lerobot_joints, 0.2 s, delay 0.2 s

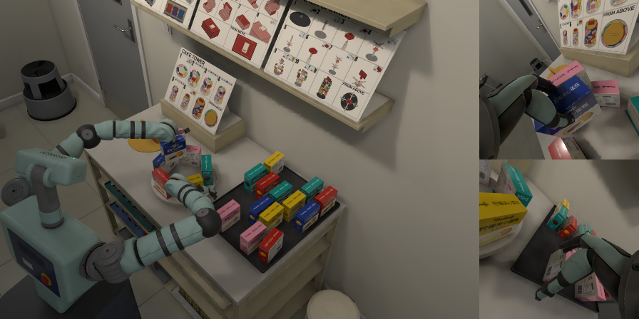R joints 104 63 -95 113 83 -91 132, 557 -192 135, 5 -2 -100, 92 -39 5, 81, tips 13 -11 103, 18 89 104, 4 90 105. L joints 123 21 -110 50 124 -101 150, 677 66 229, 18 -9 -98, -43 -91 0, 40, tips 13 -13 104, 17 -66 105, 4 -66 105. Torso joints 201. Base. Camera -260 -926 1417, 60 41 -69, 57 -82 1
{"right_j1.pos": 103.8, "right_j2.pos": 63.1, "right_j3.pos": -95.3, "right_j4.pos": 113.3, "right_j5.pos": 83.3, "right_j6.pos": -91.5, "right_j7.pos": 131.7, "right_grip.pos": 100, "right_thumb_x.pos": 12.9, "right_thumb_y.pos": -10.8, "right_thumb_z.pos": 103.1, "right_index_x.pos": 17.9, "right_index_y.pos": 89.0, "right_index_z.pos": 104.0, "right_middle_x.pos": 3.6, "right_middle_y.pos": 89.7, "right_middle_z.pos": 105.5, "left_j1.pos": 122.5, "left_j2.pos": 21.3, "left_j3.pos": -110.5, "left_j4.pos": 49.7, "left_j5.pos": 123.7, "left_j6.pos": -101.0, "left_j7.pos": 149.7, "left_grip.pos": 50, "left_thumb_x.pos": 12.6, "left_thumb_y.pos": -12.9, "left_thumb_z.pos": 104.4, "left_index_x.pos": 17.0, "left_index_y.pos": -65.6, "left_index_z.pos": 105.1, "left_middle_x.pos": 4.0, "left_middle_y.pos": -66.0, "left_middle_z.pos": 104.9, "t1.pos": 200.9, "forward.pos": 0.0, "left.pos": 0.0, "turn_left.pos": 0.0}

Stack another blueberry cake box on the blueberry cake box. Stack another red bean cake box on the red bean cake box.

{"right_j1.pos": 103.8, "right_j2.pos": 66.5, "right_j3.pos": -96.5, "right_j4.pos": 112.0, "right_j5.pos": 86.1, "right_j6.pos": -94.2, "right_j7.pos": 135.8, "right_grip.pos": 84, "right_thumb_x.pos": 12.9, "right_thumb_y.pos": -0.8, "right_thumb_z.pos": 104.1, "right_index_x.pos": 17.9, "right_index_y.pos": 80.0, "right_index_z.pos": 105.0, "right_middle_x.pos": 3.6, "right_middle_y.pos": 77.0, "right_middle_z.pos": 105.3, "left_j1.pos": 122.6, "left_j2.pos": 21.3, "left_j3.pos": -110.5, "left_j4.pos": 49.7, "left_j5.pos": 123.7, "left_j6.pos": -101.1, "left_j7.pos": 149.7, "left_grip.pos": 32, "left_thumb_x.pos": 13.6, "left_thumb_y.pos": -30.8, "left_thumb_z.pos": 101.4, "left_index_x.pos": 17.3, "left_index_y.pos": -56.4, "left_index_z.pos": 104.0, "left_middle_x.pos": 4.3, "left_middle_y.pos": -59.4, "left_middle_z.pos": 103.3, "t1.pos": 201.0, "forward.pos": 0.0, "left.pos": 0.1, "turn_left.pos": 0.0}
